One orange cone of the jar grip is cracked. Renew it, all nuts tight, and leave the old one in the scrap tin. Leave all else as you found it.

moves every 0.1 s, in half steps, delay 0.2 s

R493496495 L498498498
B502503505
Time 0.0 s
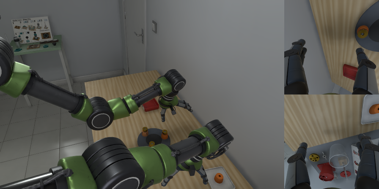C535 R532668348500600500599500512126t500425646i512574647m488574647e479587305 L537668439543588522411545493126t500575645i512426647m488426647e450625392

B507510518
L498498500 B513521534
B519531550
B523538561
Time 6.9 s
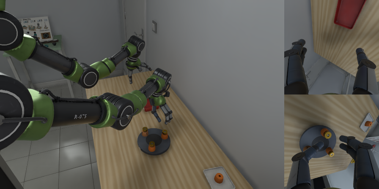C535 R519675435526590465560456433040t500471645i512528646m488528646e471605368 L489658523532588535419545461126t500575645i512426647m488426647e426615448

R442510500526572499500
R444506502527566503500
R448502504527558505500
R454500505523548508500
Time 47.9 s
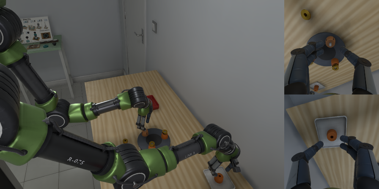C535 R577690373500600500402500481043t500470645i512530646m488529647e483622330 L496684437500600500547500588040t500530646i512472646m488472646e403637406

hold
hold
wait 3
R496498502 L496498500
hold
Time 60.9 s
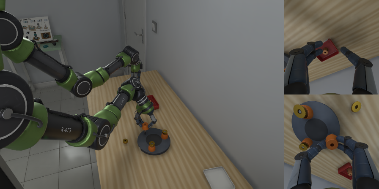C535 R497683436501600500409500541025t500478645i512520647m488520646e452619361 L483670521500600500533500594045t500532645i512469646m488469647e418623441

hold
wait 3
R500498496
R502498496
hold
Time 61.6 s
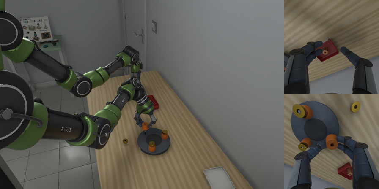C535 R497683436500600500409500541025t500478645i512520647m488520646e453618362 L483670521500600500533500594045t500532645i512469646m488469647e418623442

R500498496
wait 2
R498502496
R498504498
R498506498
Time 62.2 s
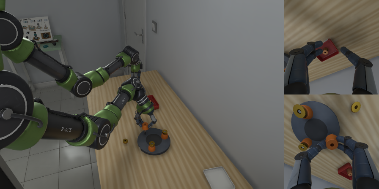C535 R497683436500600500409500541025t500478645i512520647m488520646e453619362 L483670521500600500533500594045t500532645i512469646m488469647e418623442

R498504498
R498506496
R498508496
R500510496
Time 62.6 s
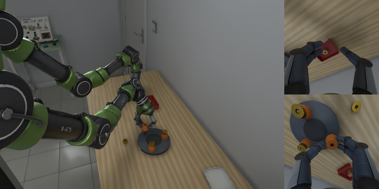C535 R497685436500600500409500541025t500478645i512520647m488520646e453618362 L483670521500600500533500594045t500532645i512469646m488469647e418623441

R500510496
hold
hold
hold
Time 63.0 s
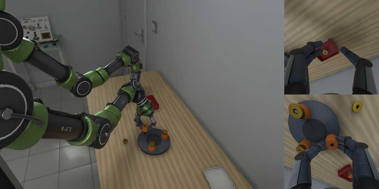C535 R497687436500600500409500540025t500478645i512520647m488520646e453618362 L483670521500600500533500594045t500532645i512469646m488469647e418623441

R500522498
R500542498t500508498i500489496m500494498
R500548496
R500538496502500498500
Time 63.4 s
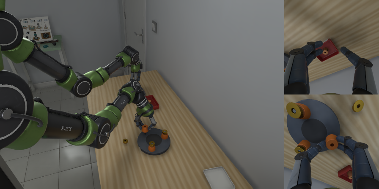C535 R497689436500600500409500541025t500478645i512520647m488520646e453618362 L483669521500600500533500594045t500532645i512469646m488469647e418623441

R500520496
hold
R500502496
hold
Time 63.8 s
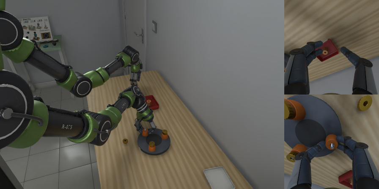C535 R497695436500600500409500541025t500478645i512520646m488520646e453617364 L483670521500600500533500594045t500532645i512469646m488469647e418623442

hold
R500498496500498500500t500507498i500492497m500496499
R500498496500496500500t500502499i500497499m500499499
R500498496500494500500t500499500i500501500m500501500
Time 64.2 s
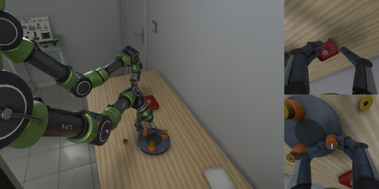C535 R497695436500600500409500540025t500478645i512520646m488520646e453617364 L483670521500600500533500594045t500532645i512469646m488469647e418623441

R500494498500494500500t500498500i500502500m500502500
R498476498500486500500t500497500i500503500m500503500
R496454496500478500500t500496500i500504500m500504500
R485440492500472500500t500496500i500506500m500505500
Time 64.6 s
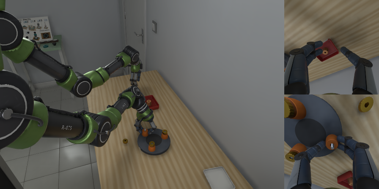C535 R497695436500600500407500537029t500476645i512522646m488522646e453617363 L483670521500600500533500594045t500532645i512469646m488469647e418623441

R472442487500472500500t500497500
R454458481500472500500
R441476476500470500500t500499500m500502500
R431492473500470500500
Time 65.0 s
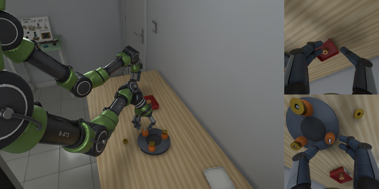C535 R494686435500600500402500522038t500472645i512527646m488526646e450622357 L483670521500600500533500594045t500532645i512469646m488469647e418623441

R428500472500470500500
R431512473500470500500
R437522475500470500500
R443536478500472500500
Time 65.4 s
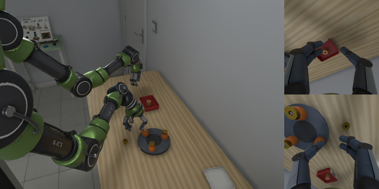C535 R482684431500600500400500504040t500471645i512528646m488528646e444629348 L483670521500600500533500594045t500532645i512469646m488469647e418623442

R451542479500472500500
R462542484500478500500
R473532489500484500500
R483520492500490500500
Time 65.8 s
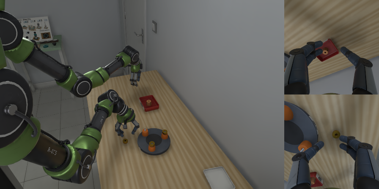C535 R473690427501600500401501487040t500471645i512528646m488528646e440633341 L483670521500600500533500594045t500532645i512469646m488469647e418623442

R491510495
hold
hold
hold
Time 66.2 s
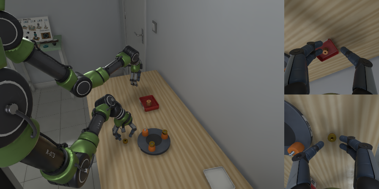C535 R470694427501600500402501481040t500471645i512528646m488528646e438634338 L483670521500600500533500594045t500532645i512469646m488469647e418623442

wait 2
R500512496500500502500
R500524496
R502536496
R500538496
R500532496
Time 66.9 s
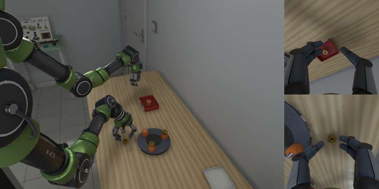C535 R470696426500600500402500481040t500471645i512528646m488528646e438634338 L483669521500600500533500594045t500532645i512469646m488469647e418623442

R500520498
R500508498
hold
hold
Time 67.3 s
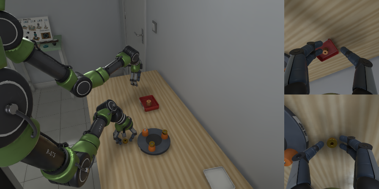C535 R470702426500600500402500481040t500471645i512528646m488528646e439634338 L483670521500600500533500594045t500532645i512469646m488469647e418623442

hold
Rt500504500i500496500m500497500
R498500498502496500500t500511500i500489500m500489500
Rt500502500i500498500m500499500
R500500498500494500500t500501500i500498500m500499500
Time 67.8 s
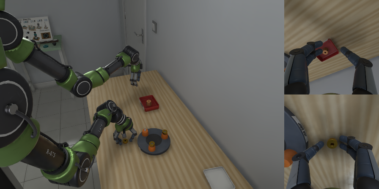C535 R470703426500600500402500481039t500472645i512528646m488528646e439634338 L483670521500600500533500594045t500532645i512469646m488469647e418623442

R500498498500494500500t500504500i500495500m500496500
R500498498500494500500t500504500i500495500m500496500
R500498496500494500500t500504500m500496500
R500500496500494500500t500501500i500499500m500499500
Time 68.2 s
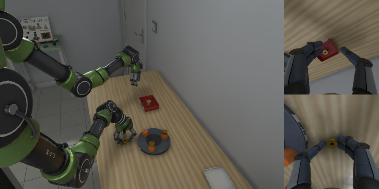C535 R470703426500600500403500478029t500477645i512522646m488523646e439634338 L483669521500600500533500594045t500532645i512469646m488469647e418623442

R500500496500494500500t500504499i500497499m500498500
R498494498500492500500t500507498i500495499m500496499
R498472498500486500500i500494498m500495498
R500446498502478500500t500507497i500494498m500494498
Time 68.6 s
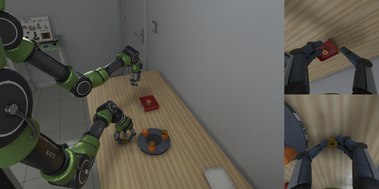C535 R470703426500600500403500474022t500481645i512518646m488520646e439634337 L483670521500600500533500594045t500532645i512469646m488469647e418623442

R502428498502472500500t500507498i500493498
R504422498500470500500
R512428501500470500500
R523438506500470500500m500494499
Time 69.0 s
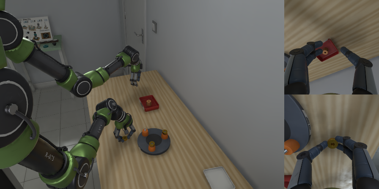C535 R470695426500600501407500463018t500483645i512517646m488519646e438635334 L483670521500600500533500594045t500532645i512469646m488469647e418623442

R538456512500470500500i500493498
R552470518500470500500t500509497i500492498m500493498
R569486525500470500500
R584496529500470500500m500492497
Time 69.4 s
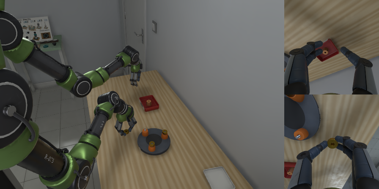C535 R474685428500600500415500447018t500483645i512517646m488518646e440635334 L483669521500600500533500594045t500532645i512469646m488469647e418623442

R588506531502470500500i500491497
R584510529502472500500
R563510521502476500500
R544508513502484498500
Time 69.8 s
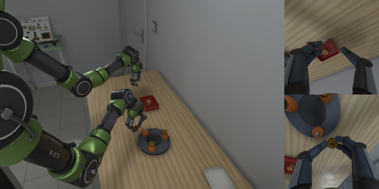C535 R487683433500600500427499432018t500483645i512517647m488518646e445633339 L483670521500600500533500594045t500532645i512469646m488469647e418623442

R523504506502490498500
R510502501
hold
R500498498
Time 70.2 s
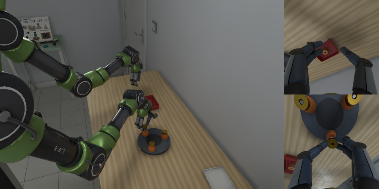C535 R496685436500600500435500424018t500483645i512517647m488518646e450630343 L483670521500600500533500594045t500532645i512469646m488469647e418623442

hold
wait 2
R498500498
R498504498
R498506498
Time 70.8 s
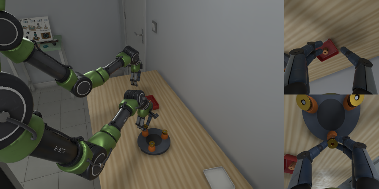C535 R497686437500600500436500424018t500483645i512517647m488518646e450630343 L483670521500600500533500594045t500532645i512469646m488469647e418623442

R500506498
R500506498
R500508498
R500510496
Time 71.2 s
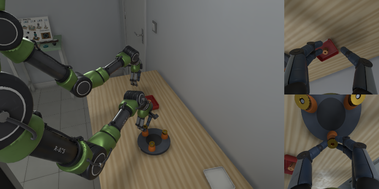C535 R497687437500600500436501424018t500483645i512517647m488518646e450630343 L483670521500600500533500594045t500532645i512469646m488469647e418623442

R498512496
R500512496
R500504498
R500500498
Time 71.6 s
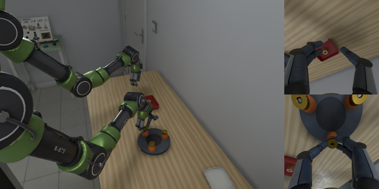C535 R497689437500600500435500424018t500483645i512517646m488518646e450630343 L483670521500600500533500594045t500532645i512469646m488469647e418623442

hold
hold
R500500496500544500500t500511496i500490497m500492498
R500500496500588500500
R500500496498622502500t500512496
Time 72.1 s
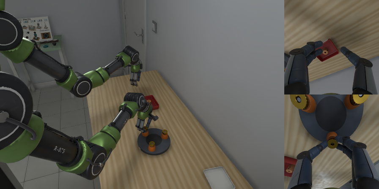C535 R497689437500600500435500424018t500483645i512517646m488518646e450630344 L483669521500600500533500594045t500532645i512469646m488469647e418623442

R500500496498632504500
R500500496499636506500
R500500496499638508500
R497500494501638510500t500510496i500491497m500493498
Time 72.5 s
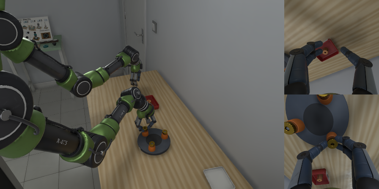C535 R497690436498600500401498484017t500483645i512516646m488517646e450626351 L483670521500600500533500594045t500532645i512469646m488469647e418623442

R497498494503638512500
R497500494507636511500
R495500494509636509500
R493498495509636507500t500511496i500490496m500492497
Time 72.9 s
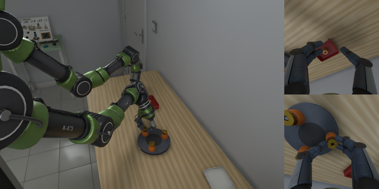C535 R497690436494600506422491562017t500483645i512516646m488517646e455617363 L483670521500600500533500594045t500532645i512469646m488469647e418623442

R494498497507638505500
R494498499504638504500
R494498501502636504500
R494498501502636502500
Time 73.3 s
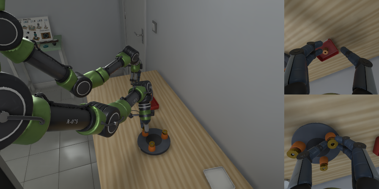C535 R496690436500599514493486599017t500483644i512516646m488517646e460611368 L483669521500600500533500594045t500532645i512469646m488469647e418623442

R494498503502636504500
R496498502500638504500
R496498504500638504500
R498498504502638504500
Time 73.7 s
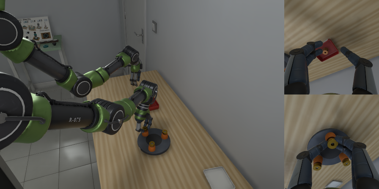C535 R496690436511599510567485572017t500483644i512516646m488517646e464608368 L483670521500600500533500594045t500532645i512469646m488469647e418623442

R498498504502638504500
R500498504504638504500
R502498504504638502500
R502498502504638502500
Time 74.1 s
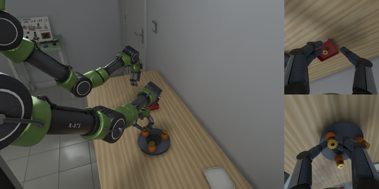C535 R496690436513599498599487499017t500483644i512516646m488517646e465612364 L483669521500600500533500594045t500532645i512469646m488469647e418623442

R502498502504636500500
R504498502504636500500
R504498500504636498500
R504498498502638498500
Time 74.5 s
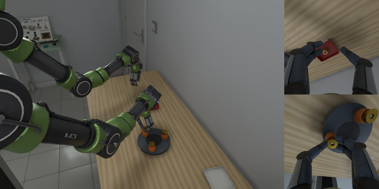C535 R496690437508599490566487426017t500483644i512516646m488518646e462620355 L483670521500600500533500594045t500532645i512469646m488469647e418623442

R504498498502632498500
R502498500502596500500
hold
R500498498502516498500
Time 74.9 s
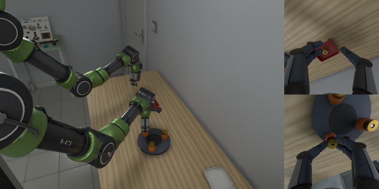C535 R497690437498599487492487401017t500483644i512516646m488518646e457625350 L483670521500600500533500594045t500532645i512469646m488469647e418623442

Rt500509498i500489496m500490497
hold
R500498498500500500500t500508498i500491497m500492498
R500496498500498500500t500503499i500496499m500497499
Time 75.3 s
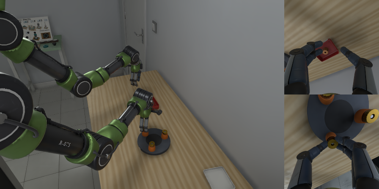C535 R497690437497599488479488403017t500483644i512517646m488518646e455626349 L483669521500600500533500594045t500532645i512469646m488469647e418623441

R498496496t500499500i500501500m500501500
R498496496500496500500t500498500i500502500m500502500
R498496496500490500500t500497499i500503499m500503499
R498498496498450500500t500496499i500504499m500504499
R496498496498406500500t500493500i500507500m500506500
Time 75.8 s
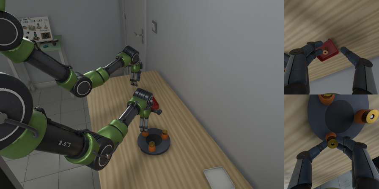C535 R497690437498599488480488403021t500482645i512519647m488520647e455626349 L483670521500600500533500594045t500532645i512469646m488469647e418623442

R496498496500370500500t500494501i500505500m500504500
R496498496502358502500
R496498496502354502500i500501500m500501500
R498498496502354502500
